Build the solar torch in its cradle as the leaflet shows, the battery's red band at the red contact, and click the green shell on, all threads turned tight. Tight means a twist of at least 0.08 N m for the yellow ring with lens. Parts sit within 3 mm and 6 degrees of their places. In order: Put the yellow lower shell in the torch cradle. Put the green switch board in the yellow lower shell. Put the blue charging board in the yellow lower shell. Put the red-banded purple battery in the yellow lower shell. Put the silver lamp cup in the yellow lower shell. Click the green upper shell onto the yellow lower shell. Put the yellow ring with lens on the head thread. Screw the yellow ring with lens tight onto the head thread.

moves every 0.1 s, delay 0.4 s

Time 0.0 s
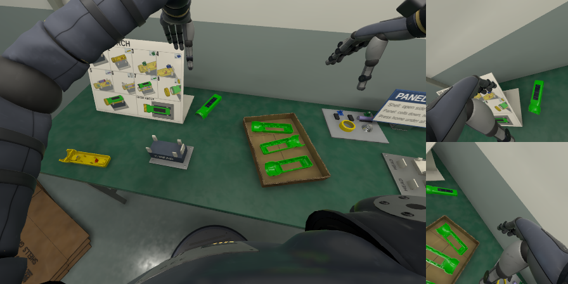C555 R588562346500600500479500598096t515488623i521606624m504606625r487607622l472604602e633529255 L481562370500600500522500402096t515512623i521394624m504394625r487393622l472396602e424542303 E487555

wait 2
Li501500500r500511501l500502501
Li502500500m501500500r500542494l502524507
Li502500500m502500500r502563467l506554496
Lr503550448l507560468
Ll505537455
Ll501510465
Ll500500486
Lt500499500i501502501m500501500r500499495l500499494
L488507494500501500500t500491501i500512501m500509500
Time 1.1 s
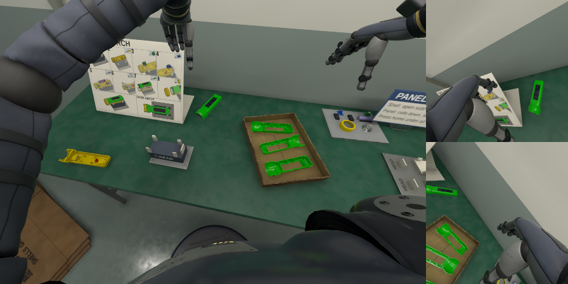C555 R588562346500600500479500598096t515488623i521606624m504606625r487607622l472604602e633529255 L482562370500600500522500402096t515512623i523394624m506394625r489458590l477451597e424542303 E487555

L470518485500503501500t500489501i500514501m500512500
L457525479500504501500t500486501i500511500m500512500
L453526477500505500500t500488500i500510499m500512500
L454526477500505500500t500494500i500504500m500510500
L456527477499505501500t500494500i500505500m500505500e455518471
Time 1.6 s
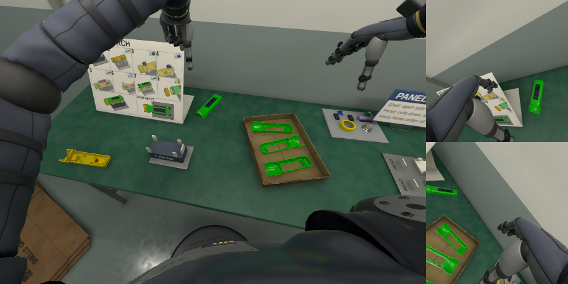C555 R588562346500600500479500598096t515488623i521606624m504606625r487607622l472604602e632529254 L480563369500600500521500402096t515509624i524399626m506397625r490460567l479461560e421543303 E487555

L456527478499505501500t500494500i500503500e457516467
L455526478499505501500t501481499i500509500m500506499r500500498l500500498e460515464
L455527477499504501500t500494500i500503500m500504500r500500499l500500499e463515461
L455527477500504501500t500505500i500498500m501500500r500500501l500500501e465514457
L455526477500505501500t499510500r500500501e467510454
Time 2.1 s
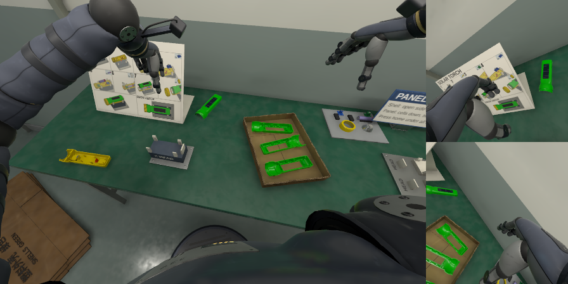C555 R588562346500600500479500598096t515488623i521606624m504606625r487607622l472604602e633529255 L456577357499600501513501401064t515493624i523414625m506414625r490460566l479461560e396555291 E487555

L456526478500505501500m500498500
L456526478499505501500t500502500
L455526478499505500500
L455526477500504500500
L455526477500504501500
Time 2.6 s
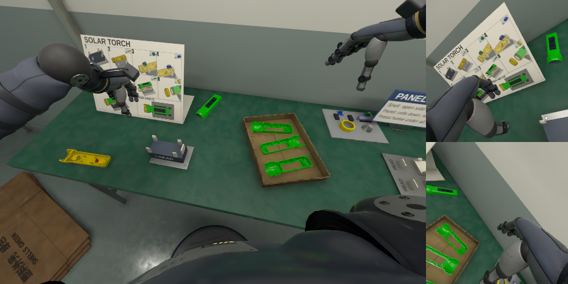C555 R588562346500600500479500598096t515488623i521606624m504606625r487607622l472604602e633529255 L432592345497600501504501400057t515489624i523417625m507416625r490460566l478461560e375563268 E487555

L456527477500505501500
L456527478500505501500
L455527478500504501500
L455526478500504501500
L467519483500504501500
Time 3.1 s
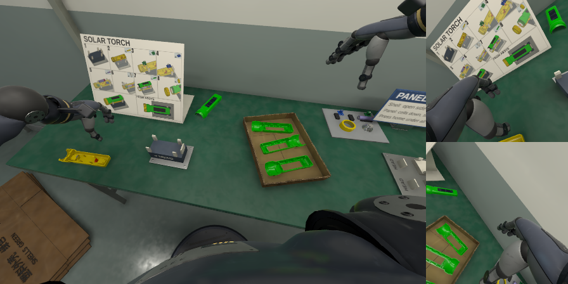C555 R588561346500600500479500598096t515488623i521606624m504606625r487607622l472604602e633529255 L408605333495600500495500400060t515491624i523416625m506416625r490460566l478461560e364564242 E487555

L485508492500502500500
hold
L501500501
hold
hold
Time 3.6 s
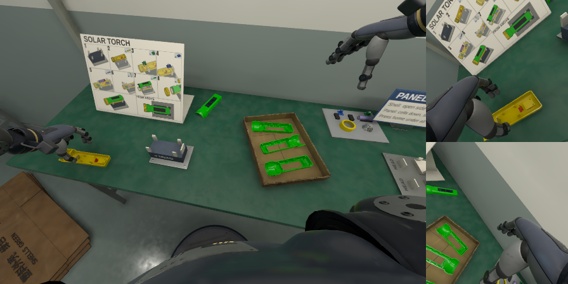C555 R588561346500600500479500598096t515488623i521606624m504606625r487607622l472604602e633529255 L385619322494600501487500401060t515491624i523416625m506416625r490460566l478461560e362560222 E487555

L501508500
L503516500500499500500
R500500500 L502518500
L500515500
L499513500
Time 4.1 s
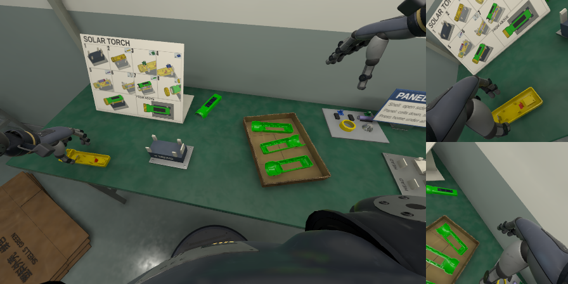C555 R588561346500600500479500598096t515488623i521606624m504606625r487607622l472604602e633529255 L384619322494600501486500401060t515491624i523416625m506416625r490460566l478461560e362559221 E487555

L500512500
L500508500
hold
hold
hold
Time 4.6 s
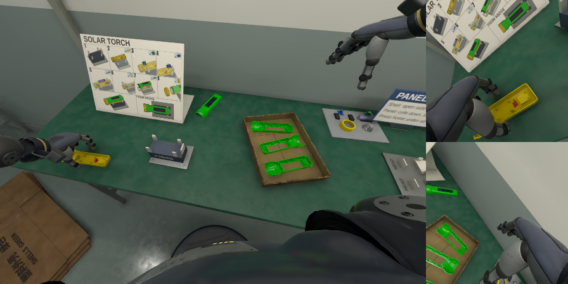C555 R588561346500600500479500598096t515488623i521606624m504606625r487607622l472604602e633529255 L385627322494600501487500401060t515491624i523416625m506416625r490460566l478461560e362562223 E487555

Lt500494500i500505500m500505500
hold
Li500505500m500505500
Lt500496500i500505500m500505500
Lt500496500i500505500m500505500
Lt500496500i500505500m500505500
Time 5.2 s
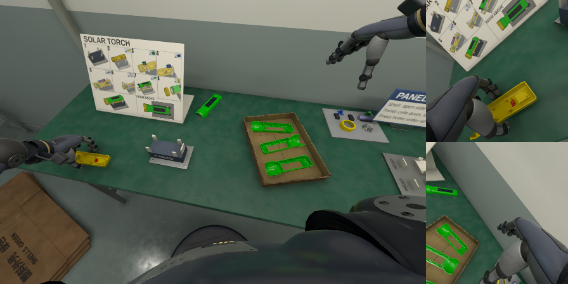C555 R588561346500600500479500598096t515488623i521606624m504606625r487607622l472604602e633529255 L385629322494600501487500401054t515488624i523419625m506418625r490460566l478461560e362562223 E487555

Lt500496500i500505500m500505500
Lt500501500i500505500m500505500
Lt500497500i500501500m500501500l501500499
Lt501489498i500503499m500502499r500500498l501500498
Lt501481497i500505499m500505498r500500497l501500497
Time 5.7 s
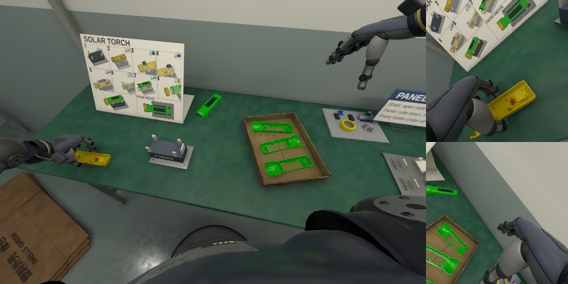C555 R588561346500600500479500598096t515488623i521606624m504606625r487607622l472604602e633529255 L385629322494600501487500401042t515482624i523426625m506426625r490460566l478461560e362562223 E487555

Lt501482496i499507498m500507497r500500497
Lt501483496i499510498m500509497r500500497l500500497
Lm500510497r500500497
Lt501484497m500509498r500500497l500500498
Lr500500497l501499498
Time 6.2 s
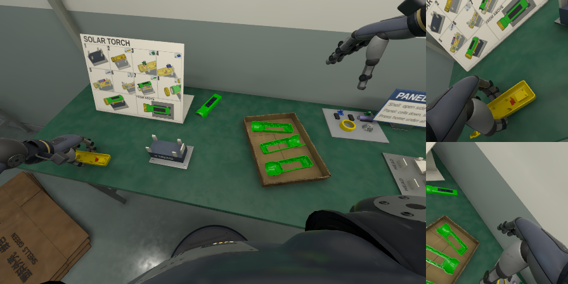C555 R588561346500600500479500598096t515488623i521606624m504606625r487607622l472604602e633529255 L385629322494600501487500401038t515480624i524427625m506427625r490460564l479461558e362562223 E487555

hold
L500495500t501483497r500499497l500499498
L500486500
L506475500
L516466501r499499499l500499498e499490502
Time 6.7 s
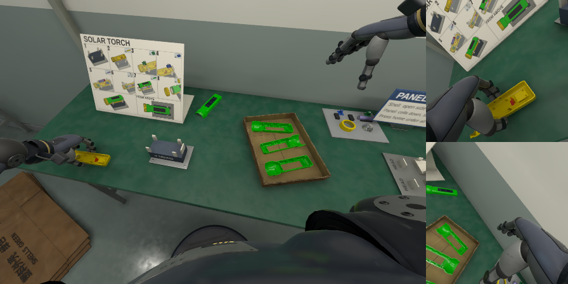C555 R588561346500600500479500598096t515488623i521606624m504606625r487607622l472604602e633529255 L385629322494600501487500401037t515480624i524428625m507428625r491460560l479460554e362562223 E487555

L526461503500501499500e500493508
L535462505
L541466505499501499500r500498499
L543467505499502499500
L546471505
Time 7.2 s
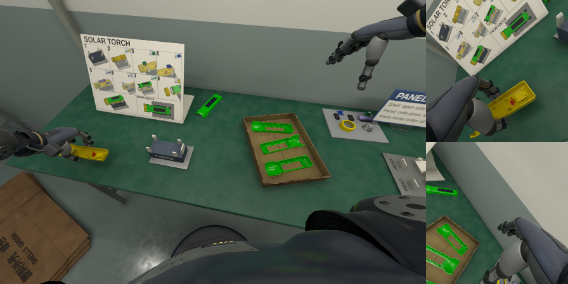C555 R588562346500600500479500598096t515488623i521606624m504606625r487607622l472604602e633529255 L389618322494600501487500401037t515480624i524428625m507428625r490459557l478459551e362560223 E487555

L549478506500502498500
L551488506e508505539
L552498506500501498500
L553507506500502498500t502482497
L551516506
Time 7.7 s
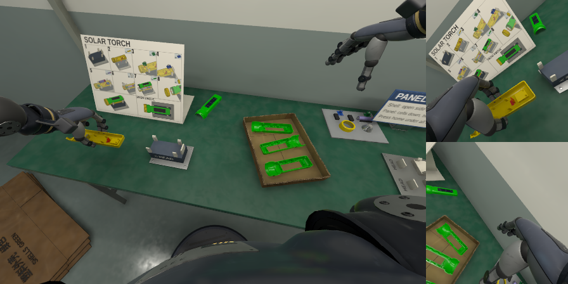C555 R588562346500600500479500598096t515488623i521606624m504606625r487607622l472604602e633529255 L413601325496600501484500401037t515480624i524428625m507428625r490457556l478458551e362561234 E487555

L549522506499502499500
L549524505
L538519504500501499500
L518509502
L503502500
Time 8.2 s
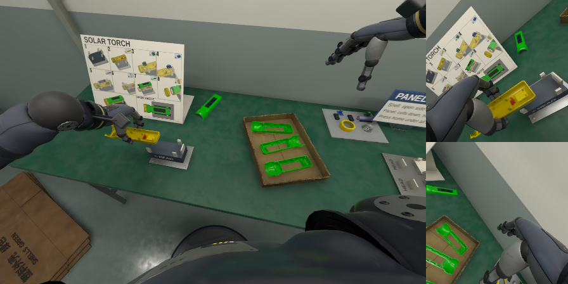C555 R588562346500600500479500598096t515488623i521606624m504606625r487607622l472604602e633529255 L440603328499600500481500402037t515480625i524428625m507428625r490457556l478458551e369567256 E487555

hold
hold
hold
L501505500501501499500
L502511499503501499500e498503495
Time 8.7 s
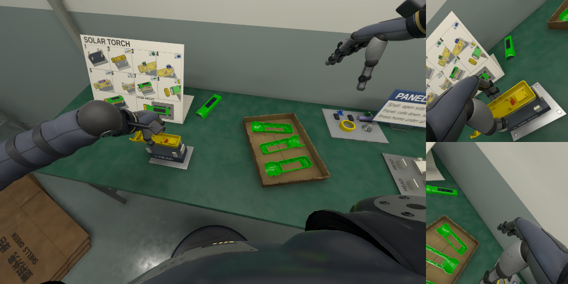C555 R588562346500600500479500598096t515488623i521606624m504606625r487607622l472604602e633529255 L453610329500600500480500402037t516480625i524428625m507428625r490457556l478458551e377574267 E487555

L501512498
L500511499
L500511500
L500511500
L500510500
